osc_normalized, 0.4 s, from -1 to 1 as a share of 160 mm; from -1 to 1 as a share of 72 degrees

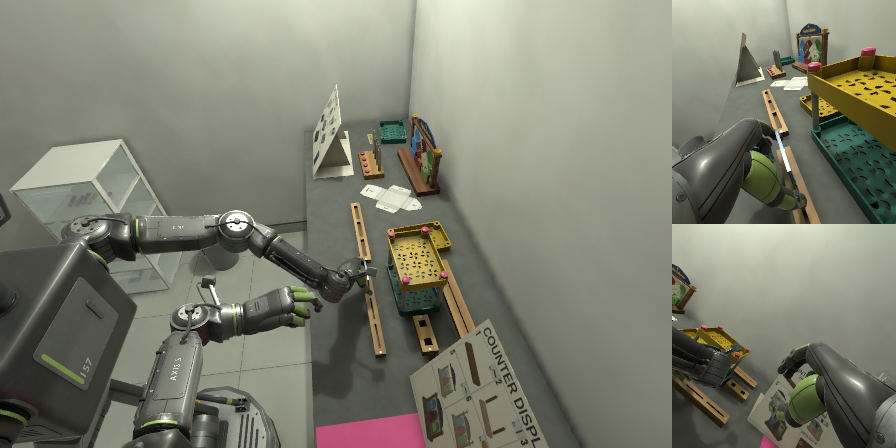R 518 31 310, 58 13 -80, 78 19 60, 39, tips 15 20 124, 23 74 125, 7 74 125, -10 40 66, -21 39 59. L 680 287 59, 46 13 -88, 1 -99 -14, 57, tips 15 3 124, 15 -96 125, 6 -43 71, -10 -41 61, -21 -40 56. Base. Camera 603 -354 925, 0 72 -69, 99 -8 -8

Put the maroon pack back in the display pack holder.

[0.000, 0.000, 0.000, 0.000, 0.000, 0.000, 0.18, 0.000, 0.000, 0.000, 0.000, 0.000, 0.000, 0.000, 0.000, 0.000, 0.000, 0.000, 0.000, 0.000, 0.000, 0.000, -0.004, -0.002, 0.080, 0.000, 0.000, 0.000, -0.19, 0.000, 0.000, 0.000, 0.000, 0.000, 0.000, 0.000, 0.000, 0.007, 0.001, 0.000, 0.015, -0.001, 0.003, 0.014, 0.000, 0.000, 0.000]
